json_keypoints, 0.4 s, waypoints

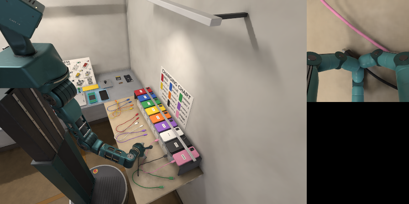R 416 55 6, 19 41 -89, -32 -83 -45, 1, tips 0 -6 132, 9 5 137, -8 5 137. Base. Camera 445 -524 1016, 5 74 -67, 100 -4 3
{"arm": {"points": [393.6, 6.2, 113.2, 419.4, 64.1, 10.8, 412.7, 46.7, 1.4], "thumb": [0.0, -6.2, 131.6], "index": [8.9, 5.1, 137.0], "middle": [-8.4, 4.9, 137.2]}, "base": [0.0, 0.0, 0.000]}

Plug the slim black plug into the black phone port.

{"arm": {"points": [375.2, 51.2, 123.1, 418.0, 104.1, 23.6, 412.2, 84.2, 13.2], "thumb": [0.0, 3.0, 126.3], "index": [-11.1, -6.9, 118.0], "middle": [12.6, -7.1, 117.2]}}
